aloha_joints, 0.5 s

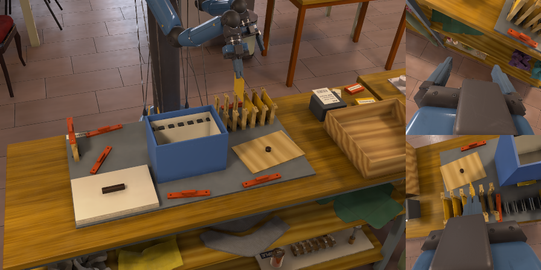R joints -22 29 98 -23 -95 28, 665 -75 250, 61 -17 -78, -26 -96 1, 2. L joints 0 -28 142 0 -74 0, 392 216 142, 64 0 -77, 0 -100 0, 94. Torso joints 692. Base. Camera 1831 -1006 1200, -64 42 -65, 53 85 2
[0.000, -0.488, 2.477, 0.000, -1.290, 0.000, 1.00, -0.377, 0.514, 1.715, -0.393, -1.651, 0.493, 0.02, 0.692, 0.000, 0.000, 0.000]

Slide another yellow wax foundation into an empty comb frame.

[0.004, -0.487, 2.476, 0.003, -1.290, -0.004, 1.00, -0.396, 0.511, 1.655, -0.400, -1.595, 0.532, 0.04, 0.692, 0.000, 0.000, 0.000]
